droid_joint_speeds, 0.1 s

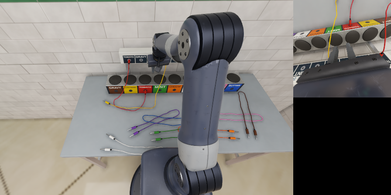R joints -10 37 79 0 49 1, 591 97 1030, 25 4 -97, -17 99 0, 28. Torso joints 557. Base. Head 0 55. Camera 13 153 1571, 57 0 -82, 0 -100 0

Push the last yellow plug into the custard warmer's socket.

[-0.50, 0.19, -0.01, 0.04, -0.13, -0.12, 0.75, 0.000, 0.000, 0.000, 0.00, 0.00, 0.00]
